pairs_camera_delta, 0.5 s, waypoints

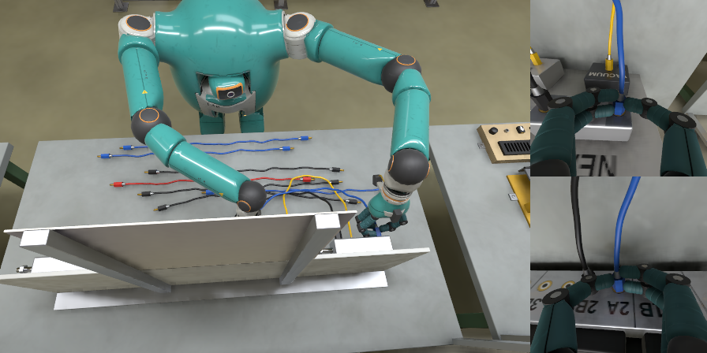R -56 208 863, -10 69 71, 99 1 13, 8, tips 0 -14 130, 12 8 131, -12 13 132. L 280 139 769, 0 67 74, 100 -7 7, 8, tips 0 15 130, 12 -8 131, -12 -13 131. Base. Camera 931, 3 -44 -90

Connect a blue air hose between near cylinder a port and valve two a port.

R: position x=-1 y=-1 z=+1 rotation rx=-0.4 ry=+0.2 rz=-0.2 grip=-8 thumb thumb_x=+0 thumb_y=+20 thumb_z=-15 index index_x=+0 index_y=-15 index_z=-10 middle middle_x=+0 middle_y=-18 middle_z=-11 | L: position x=-1 y=-1 z=+1 rotation rx=-0.7 ry=+0.0 rz=+0.1 grip=-8 thumb thumb_x=+0 thumb_y=-19 thumb_z=-13 index index_x=+0 index_y=+16 index_z=-11 middle middle_x=+0 middle_y=+19 middle_z=-11 | base forward=+1 left=+0 turn_left=-0.1
